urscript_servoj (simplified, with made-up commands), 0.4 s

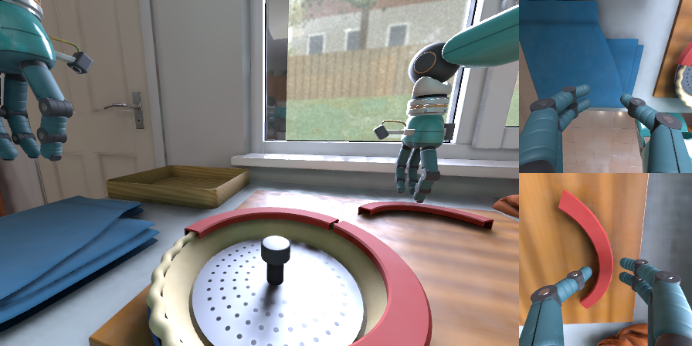R joints 119 57 -90 73 101 -80 45, 631 -206 61, 0 0 -100, 100 -9 0, 39, tips 0 -28 145, 12 28 146, -12 27 146. L joints 144 113 -103 133 -73 90 -47, 363 342 160, -1 0 -100, -9 -100 0, 43, tips 0 30 145, 12 -30 147, -12 -29 147. Torso joints 343. Base. Camera 181 20 178, 96 21 -20, 21 -98 0
right: servoj([2.0722, 0.9982, -1.5676, 1.2684, 1.7623, -1.4000, 0.7882])
right: rq_move(176)
right: set_thumb([0.000, -0.028, 0.145])
right: set_index([0.012, 0.028, 0.146])
right: set_middle([-0.012, 0.027, 0.146])
left: servoj([2.5090, 1.9668, -1.7897, 2.3172, -1.2715, 1.5654, -0.8285])
left: rq_move(169)
left: set_thumb([0.000, 0.030, 0.145])
left: set_index([0.012, -0.030, 0.147])
left: set_middle([-0.012, -0.029, 0.147])
set_torso([0.343])
set_base([0.000, 0.000, 0.0000])

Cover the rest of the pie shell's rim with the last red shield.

right: servoj([2.0259, 0.9811, -1.5688, 1.2604, 1.7368, -1.3582, 0.7897])
right: rq_move(202)
right: set_thumb([0.000, -0.022, 0.145])
right: set_index([0.012, 0.022, 0.146])
right: set_middle([-0.012, 0.020, 0.146])
left: rq_move(170)
left: set_index([0.012, -0.029, 0.146])
